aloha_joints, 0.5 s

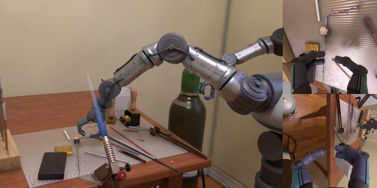R joints 123 15 55 101 -17 -27 -59, 312 76 123, -6 70 -71, -6 71 70, 18, tips 0 -15 84, 8 14 84, -8 14 85. L joints 129 31 -39 78 9 -24 22, 308 538 39, 14 38 -91, -24 -88 -41, 16, tips 0 14 84, 8 -13 85, -8 -13 84. Torso joints 199. Camera -557 864 446, 83 -49 -27, -50 -87 5
[2.252, 0.544, -0.681, 1.360, 0.161, -0.417, 0.388, 0.19, 0.000, 0.014, 0.084, 0.008, -0.013, 0.085, -0.008, -0.013, 0.084, 2.145, 0.256, 0.959, 1.761, -0.301, -0.474, -1.021, 0.22, 0.000, -0.015, 0.084, 0.008, 0.014, 0.084, -0.008, 0.014, 0.085, 0.199]

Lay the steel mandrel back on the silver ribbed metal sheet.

[2.457, 0.328, -0.745, 1.722, 0.172, -0.335, 0.418, 0.20, 0.000, 0.014, 0.084, 0.008, -0.013, 0.085, -0.008, -0.013, 0.084, 2.144, 0.255, 0.959, 1.760, -0.301, -0.474, -1.022, 0.22, 0.000, -0.015, 0.084, 0.008, 0.014, 0.084, -0.008, 0.014, 0.085, 0.199]
